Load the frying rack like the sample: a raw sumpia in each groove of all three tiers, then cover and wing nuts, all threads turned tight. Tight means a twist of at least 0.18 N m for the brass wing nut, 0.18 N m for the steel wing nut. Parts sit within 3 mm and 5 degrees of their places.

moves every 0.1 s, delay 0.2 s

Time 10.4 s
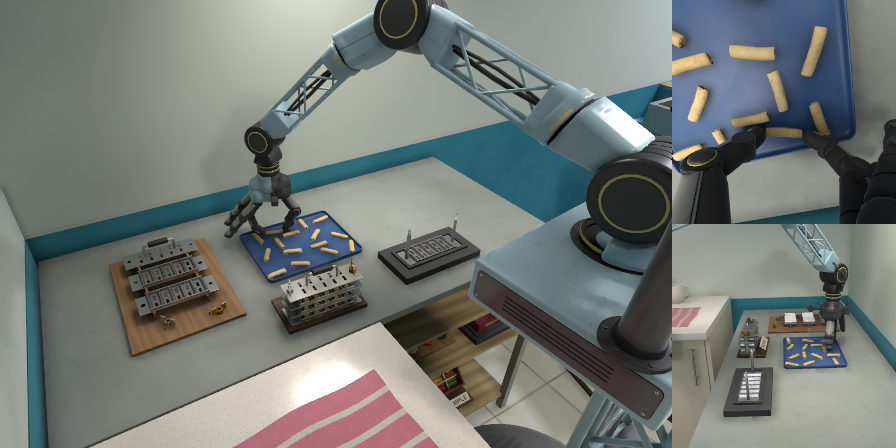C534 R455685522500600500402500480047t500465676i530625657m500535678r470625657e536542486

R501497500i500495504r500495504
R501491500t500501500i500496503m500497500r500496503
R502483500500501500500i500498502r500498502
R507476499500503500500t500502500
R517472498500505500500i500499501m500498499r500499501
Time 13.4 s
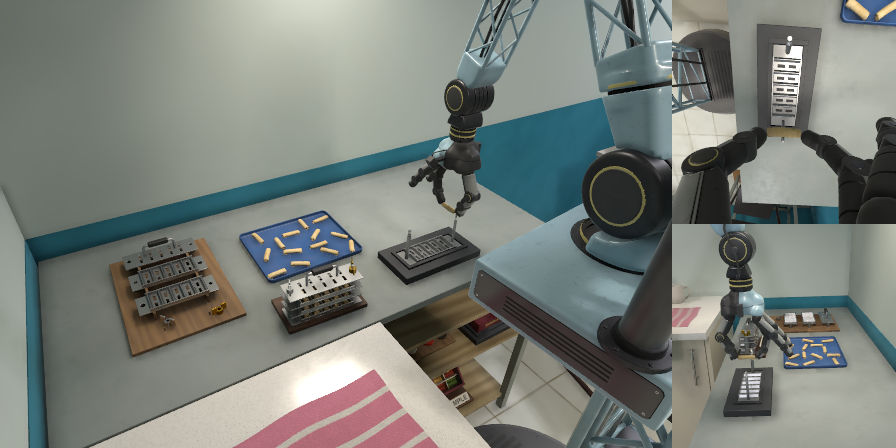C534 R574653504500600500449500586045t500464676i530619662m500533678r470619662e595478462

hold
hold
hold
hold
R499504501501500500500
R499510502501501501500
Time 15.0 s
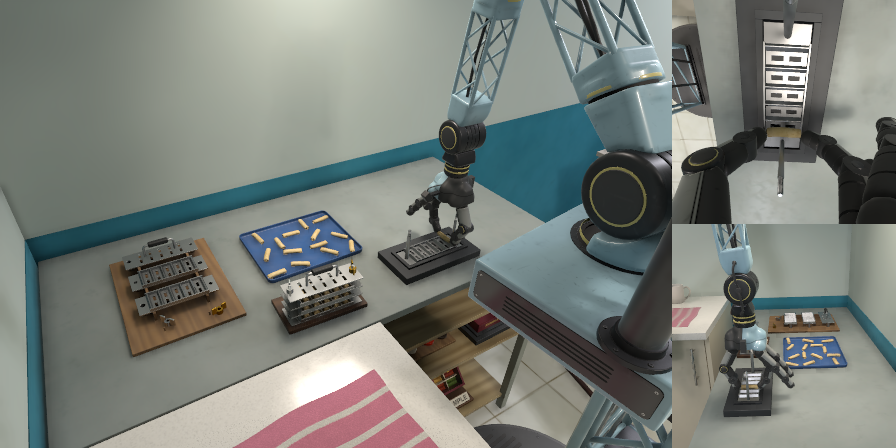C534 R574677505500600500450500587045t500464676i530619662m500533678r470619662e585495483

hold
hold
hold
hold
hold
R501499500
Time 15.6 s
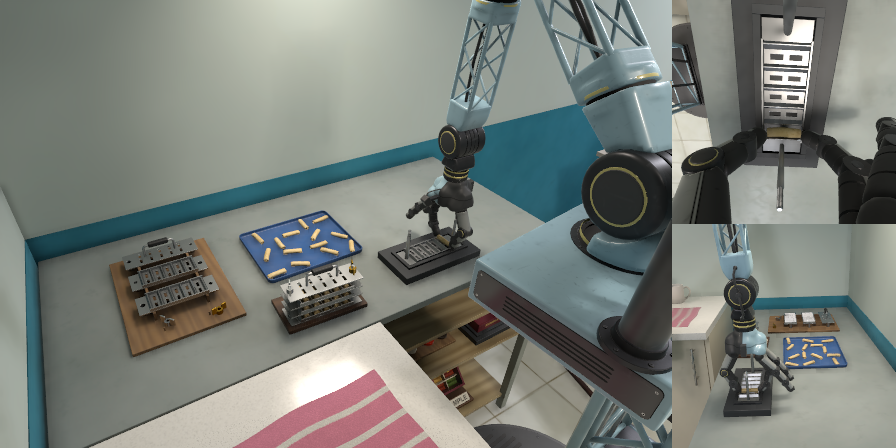C534 R574679505500600501450499587045t500464676i530619662m500533678r470619662e584497484

hold
R501499499499499500500
hold
hold
R500500500
hold
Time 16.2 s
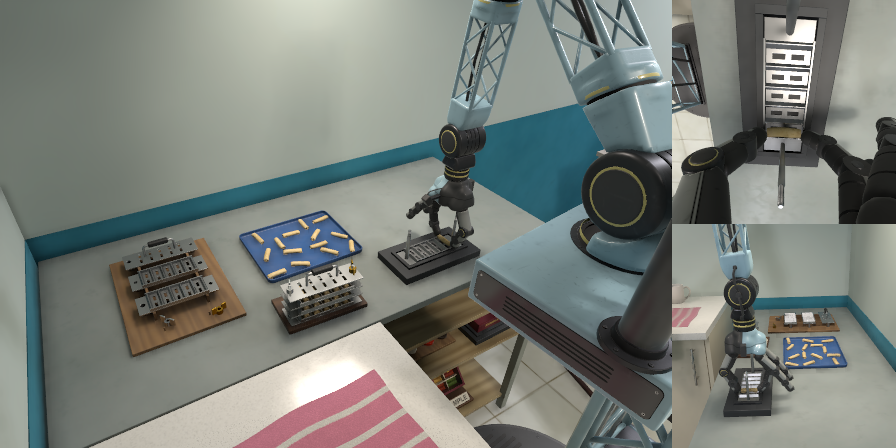C534 R574679505500600500450500586046t500464676i530619662m500534678r470619662e585497484

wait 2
Rt500501500m500499500
Rt500501500m500499500
Rt500499500m500501500
hold
Rt500498500m500502500
Rt500498500m500502500
Rt500495500m500505500
Ri500502498r500502498
Ri500504497r500504497
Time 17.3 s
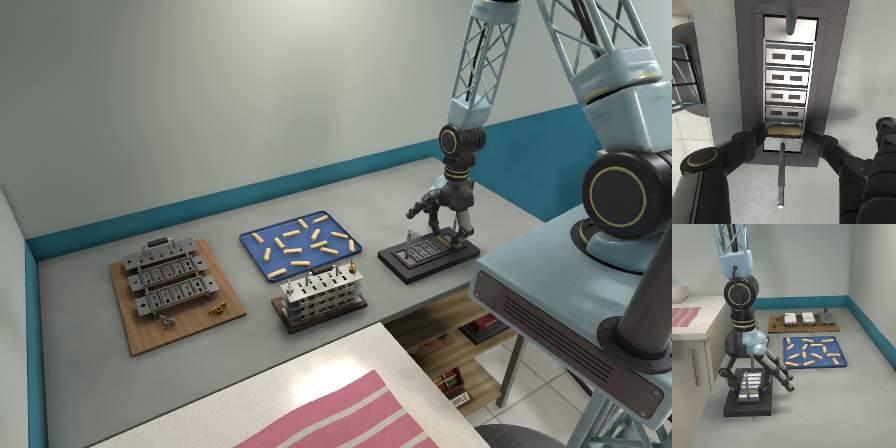C534 R574679505500600500450500586051t500462676i530619662m500536678r470619662e585497484

Ri500505496r500505496
R500497499
R499491499i500502498r500502498
R495490501
R490494506
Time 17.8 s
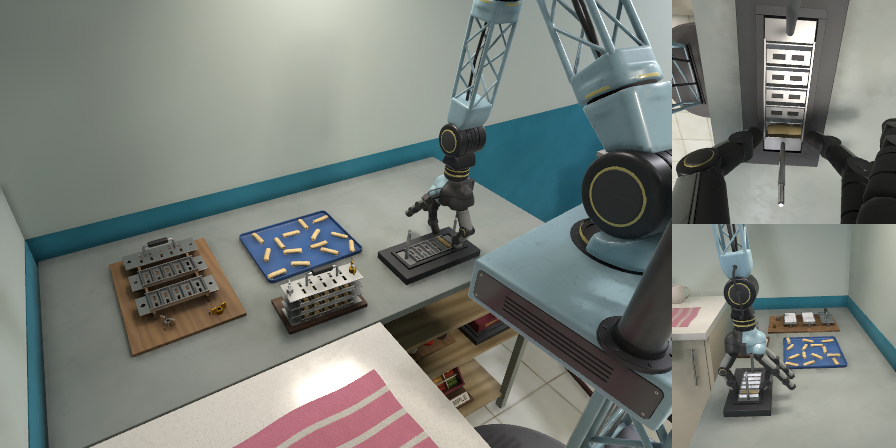C534 R574677505500600500450500586057t500459676i530624658m500539678r470624658e586495482

R484498517
R480500527
R474500529500501500500
R467501523500502500500
R457500513501504500500
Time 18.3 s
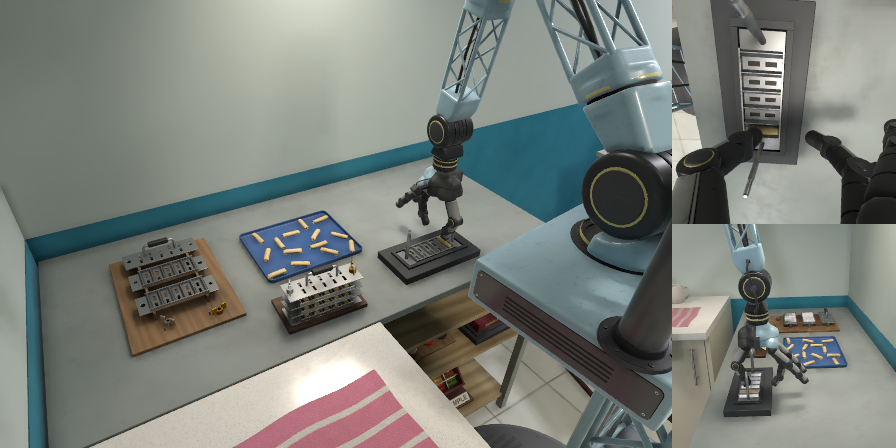C534 R565675514500600499450500587057t500459676i530624657m500539678r470625657e582497483

R448500502501506500500
R440501492501508500500
R436501487501508500500
R435500485501508500500
R435501485500509500500
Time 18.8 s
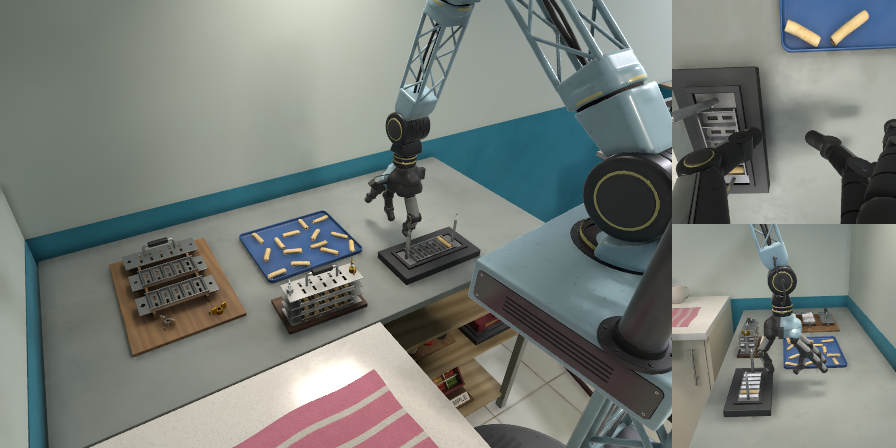C534 R536676514500600500461500592057t500459676i530625657m500539678r470625657e563501476

R435501485500509500500
R435501484501508500500
R435501484501508500500
R434500484501509501500
R436501485501509501500
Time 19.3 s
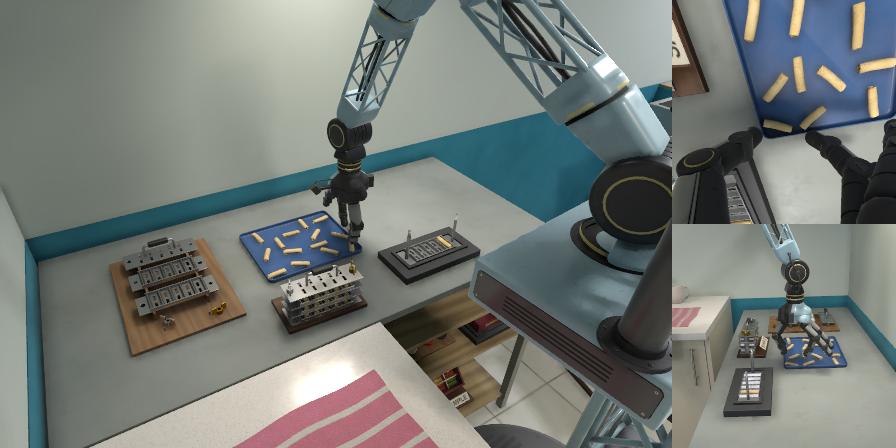C534 R501676506501600500476501597057t500459676i530625657m500539678r470625657e541508462

R438501485500508501500
R442501486500507501500
R448501488501507501500
R456501489501506500500
R464501491500505500500
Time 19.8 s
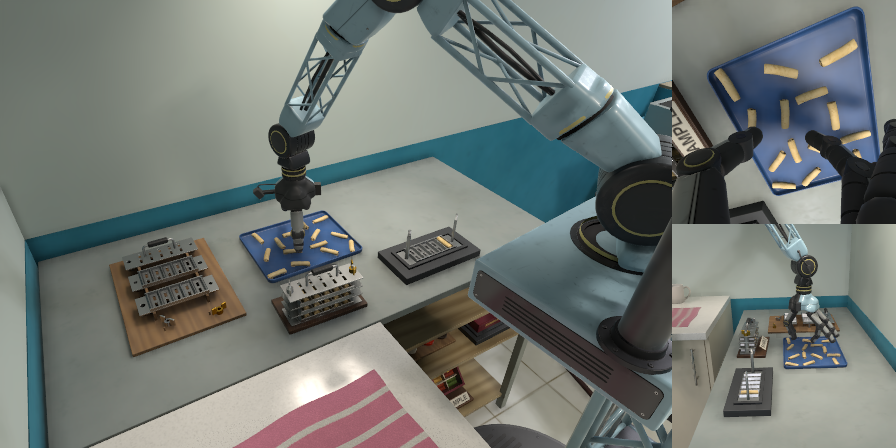C534 R469677498501600500491500600057t500459676i530625657m500539678r470625657e525519451

R472503494500503501500
R479504495500502501500
R486505496501502501500
R492506498
R498505500
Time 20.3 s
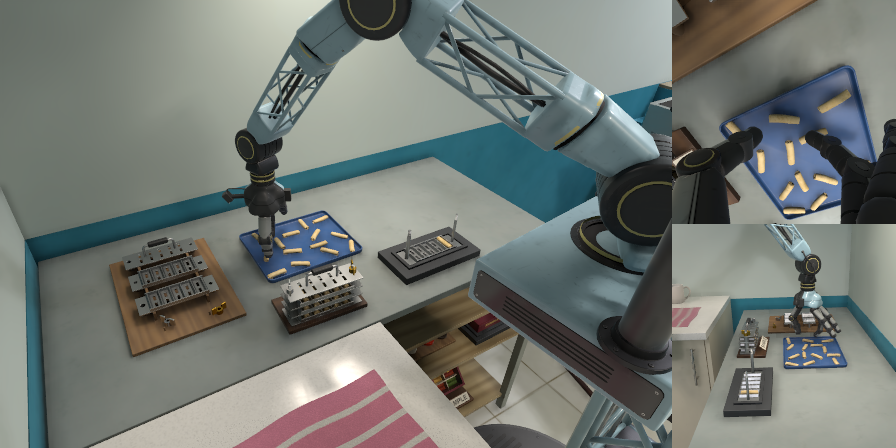C534 R455678494501600500498500600057t500459676i530625657m500539678r470625657e518526446

R500502501
hold
hold
hold
hold
R500504501
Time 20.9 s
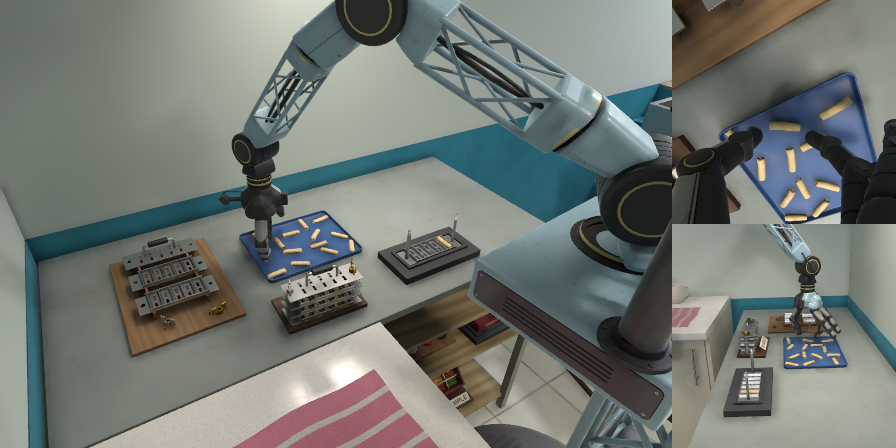C534 R454680494500600500498500600057t500459676i530625657m500539678r470625657e518527446

R500508501499499500500
R501511501
R500511501
R500508500
R500505500
hold
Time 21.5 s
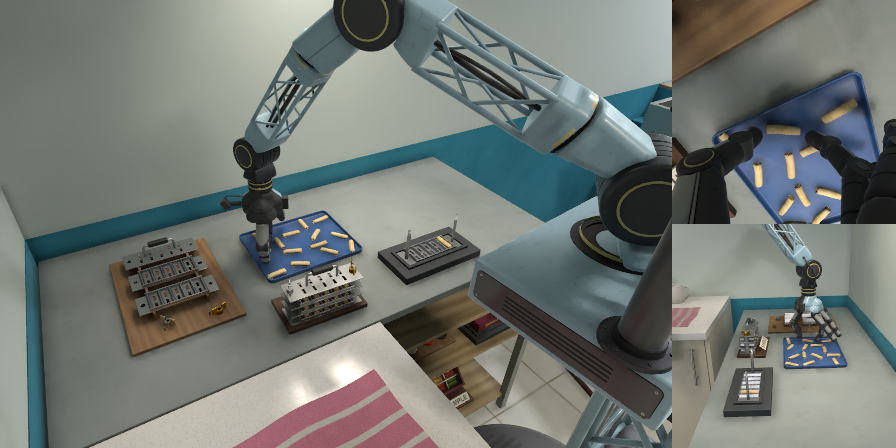C534 R454684495500600499497501600057t500459676i530625657m500539678r470625657e516531448

hold
R500500499
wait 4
R500501500
hold
hold
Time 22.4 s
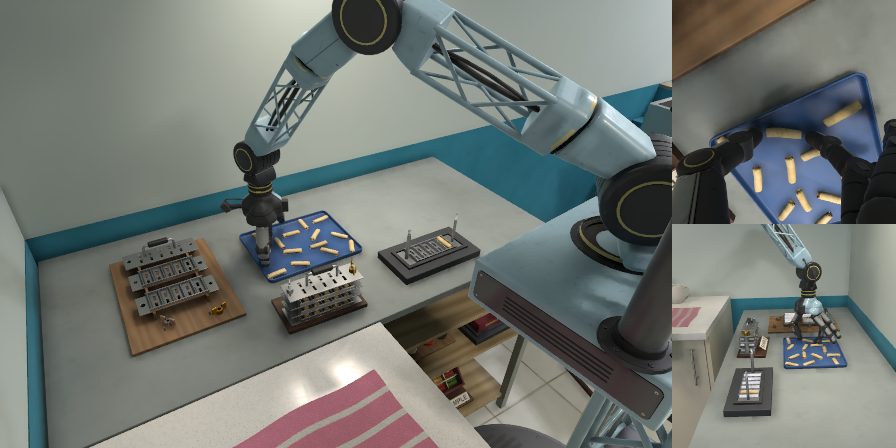C534 R454685495500600499497501600057t500459676i530625657m500539678r470625657e516531448

hold
hold
hold
hold
R501501500
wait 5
R500500500
hold
hold
Rt500503500m500497500
Rt500505500m500495500
R500499500
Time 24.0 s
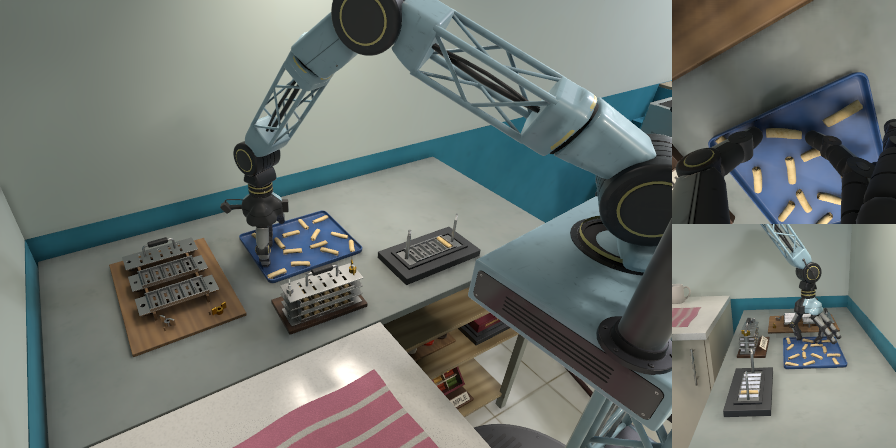C534 R454686495500600500497500600057t500459676i530625657m500539678r470625657e516531448

Rt500505500m500495500
Rt500505500m500495500
Rt500501500i500499501m500498500r500499501
R500497501i500497503r500497503
R501491500i500496504r500496504
R504484501t500502499i500496504m500497499r500496504
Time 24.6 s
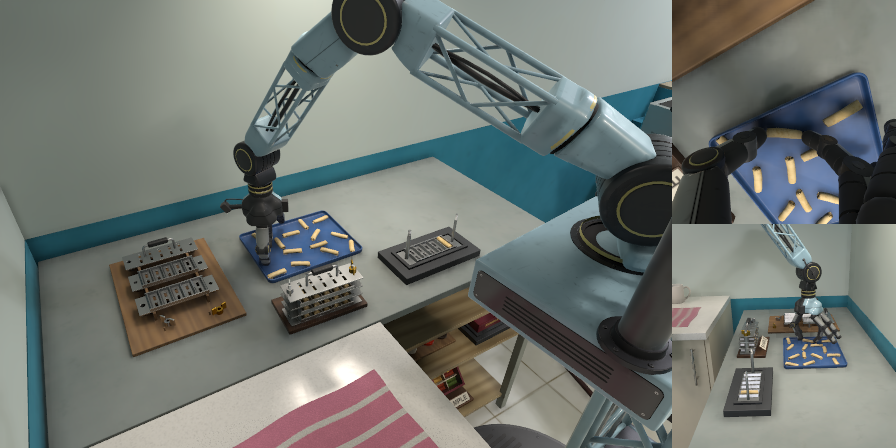C534 R454685495500600499497501600047t500464676i530624658m500534678r470624658e516531448

R509477502500499500500i500498502r500498502
R518476505500497500500t500502500
R530480507500495500500i500501499r500501499
R543487510500494500500
R554494512500493499500
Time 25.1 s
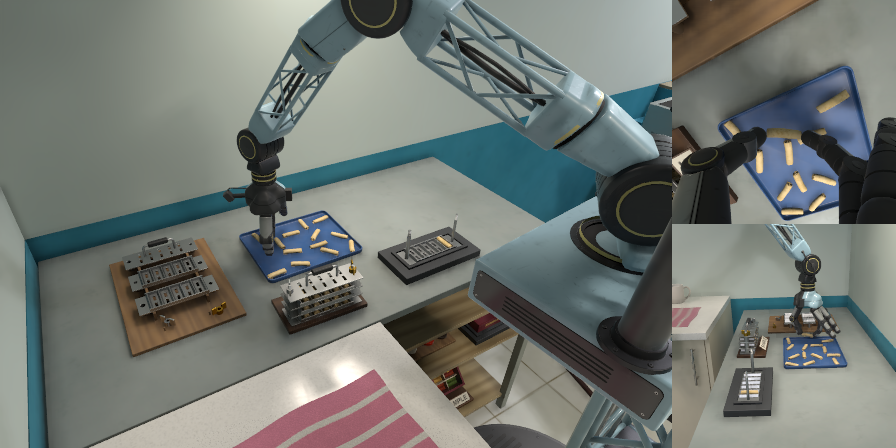C534 R460676496500600500494500600046t500464676i530621661m500534678r470621661e523520448

R561498514499492499500
R563500514499491500500
R564500514499491500500
R564500514500491499500
R563500514500491499500
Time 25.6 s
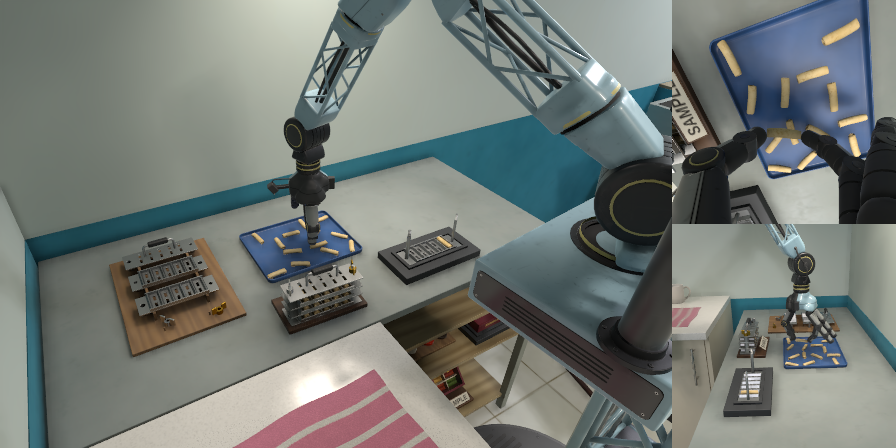C534 R490673503499600500479500598046t500464676i530619662m500534678r470619662e539508459

R563500514499491499500
R563500515499491500500i500502498r500502498
R563501514499492500500
R564500514500492499500
R564500513500491499500
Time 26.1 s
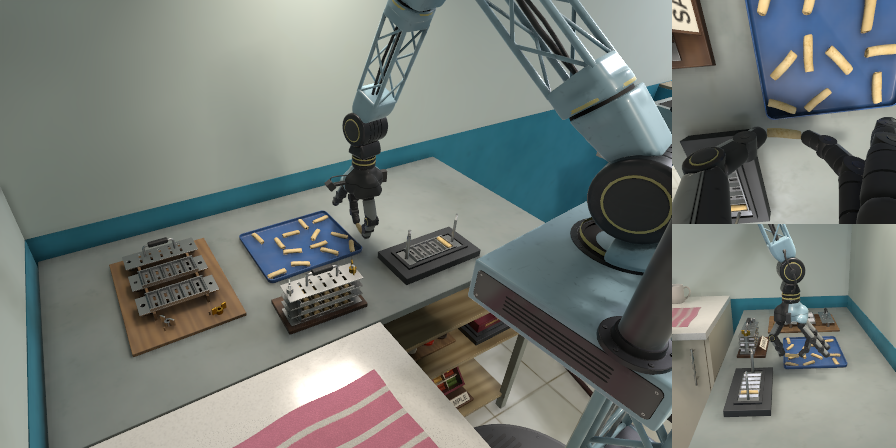C534 R524674511499600500463500593046t500464676i530618663m500533678r470618663e558501472

R561500509499492500500
R556500502499493500500
R547500492500495499500
R536500482500497499500
R526501476
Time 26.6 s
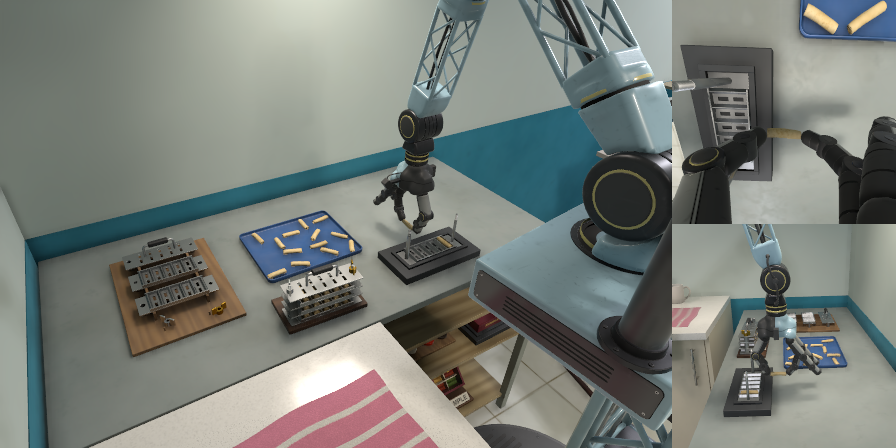C534 R558674514500600500449500586046t500464676i530617664m500533678r470617664e578496480

R520503474
R515505477
R510509484m500498500
R505510491
R502509497
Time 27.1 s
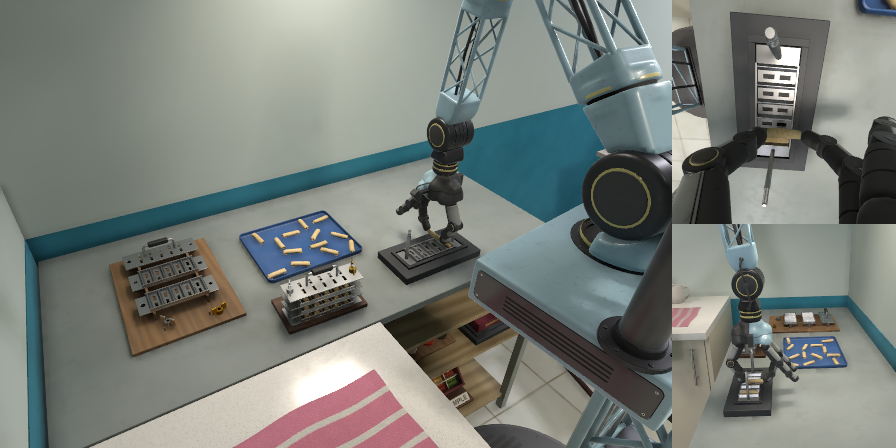C534 R568675503500600500448500585045t500464676i530617664m500533678r470617664e581495479

R501505499
hold
R500500500
hold
hold
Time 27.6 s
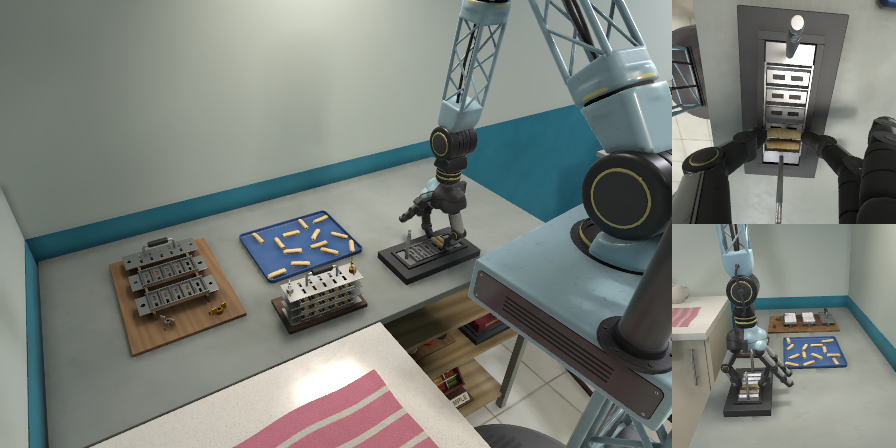C534 R569679501500600500448500586045t500464676i530617664m500533678r470617664e579496481

hold
R500500500500499500500
R500500499
R500500499500499501500
R500500499
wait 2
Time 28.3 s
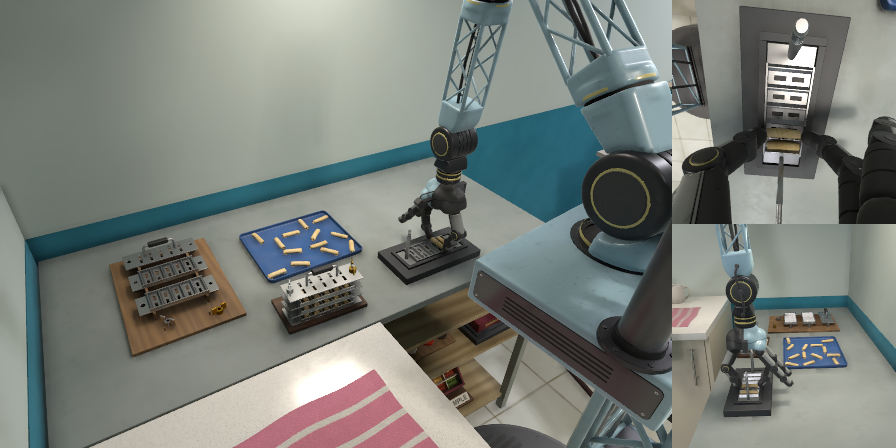C534 R569679501499600500447500585045t500464676i530617664m500533678r470617664e580496482

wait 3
Ri500502498m500499500r500502498
Rt500499500i500501500m500499500r500501500
Rm500501500
R499500500i500501499r500501499
Rt500498500i500499501m500502500r500499501
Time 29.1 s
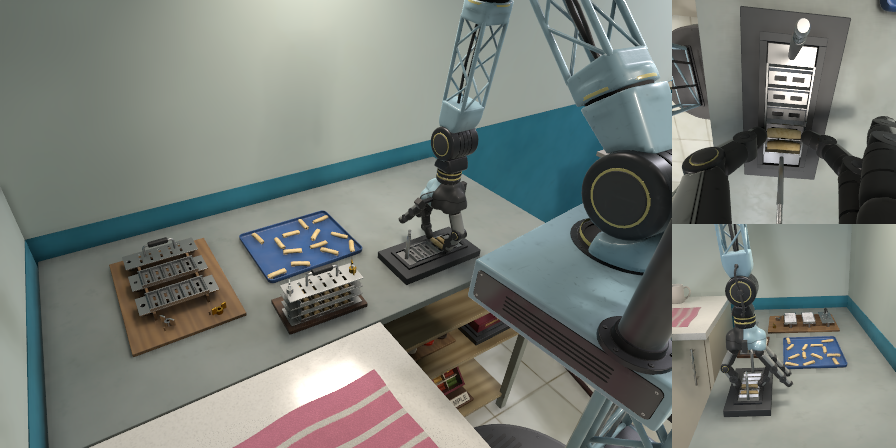C534 R569679501499600500447500585046t500464676i530616664m500534678r470616664e580496482

Ri500501500m500502500r500498502
Rt500495500m500505500r500500501
Ri500504497r500505496
Ri500506495r500506495
Rr500505496
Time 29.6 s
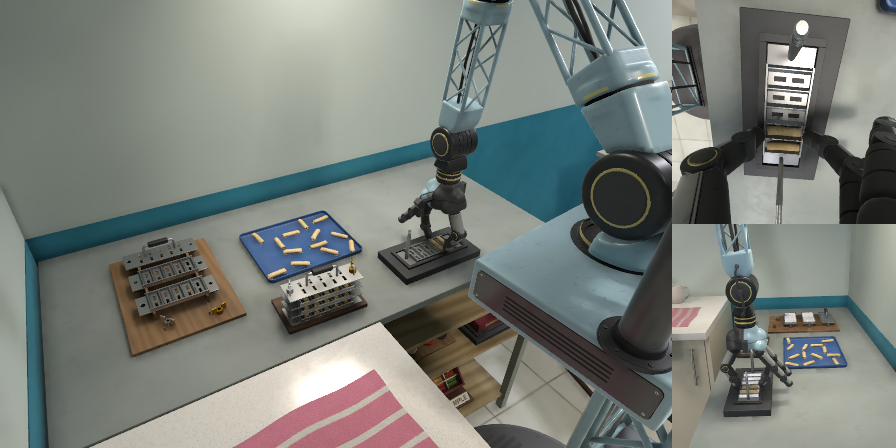C534 R569679501499600500447500585053t500461676i530616664m500537678r470615665e580496482

R500497500i500505496r500505495
R500492500r500505495
R498487504
R494483510i500503498r500505496
R487485519
